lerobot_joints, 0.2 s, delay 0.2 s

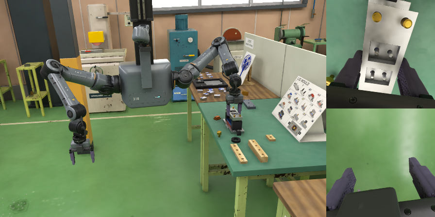R joints -36 127 8 124 -46 7 142, 363 -394 782, 0 0 -100, 0 -100 0, 94. L joints 36 132 -45 134 -65 22 106, 213 518 914, 0 0 -100, 8 100 0, 58. Torso joints 268. Base. Camera 1716 -106 1574, -93 11 -36, 14 99 -4
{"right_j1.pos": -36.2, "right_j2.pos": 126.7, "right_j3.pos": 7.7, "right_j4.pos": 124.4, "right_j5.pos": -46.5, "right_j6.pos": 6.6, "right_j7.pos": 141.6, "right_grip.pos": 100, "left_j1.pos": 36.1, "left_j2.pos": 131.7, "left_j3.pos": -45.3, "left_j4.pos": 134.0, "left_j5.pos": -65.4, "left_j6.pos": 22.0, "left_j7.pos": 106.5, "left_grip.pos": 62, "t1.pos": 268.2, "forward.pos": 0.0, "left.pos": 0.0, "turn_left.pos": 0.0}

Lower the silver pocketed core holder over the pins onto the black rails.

{"right_j1.pos": -36.4, "right_j2.pos": 126.7, "right_j3.pos": 7.8, "right_j4.pos": 124.4, "right_j5.pos": -46.4, "right_j6.pos": 6.6, "right_j7.pos": 141.7, "right_grip.pos": 100, "left_j1.pos": 35.9, "left_j2.pos": 131.1, "left_j3.pos": -46.2, "left_j4.pos": 133.8, "left_j5.pos": -65.0, "left_j6.pos": 21.0, "left_j7.pos": 106.2, "left_grip.pos": 51, "t1.pos": 268.4, "forward.pos": 0.1, "left.pos": 0.0, "turn_left.pos": 0.0}
